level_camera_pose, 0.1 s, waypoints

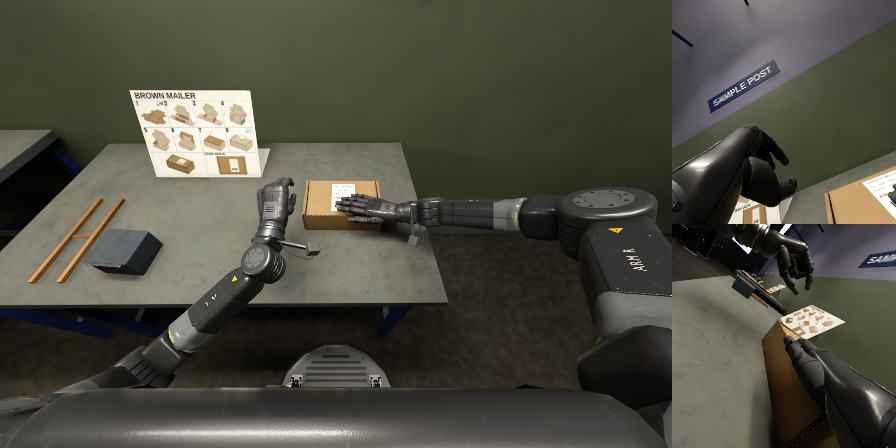R 84 595 435, -42 89 16, -84 -45 30, 30, tips 55 104 74, 27 144 96, 4 154 101, -18 145 97, -40 123 85. L -118 429 429, 13 50 86, 9 86 -51, 9, tips 15 -29 124, 15 -64 125, 7 -44 74, -10 -41 66, -21 -39 59. Base. Head 0 52. Camera 616, 0 80 59, 100 0 0
R521649359458589516416455530030t500500500i500500500m500500500r500500500l500500500 L471607357513550586509586449009t500500500i500500500m500500500r500500500l500500500 B500500500 E500500

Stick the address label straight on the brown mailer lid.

R525645356458590515416456531029t500501500m500498502r500499500l501500501 L471607357514550586510585449010l500500499 E499500
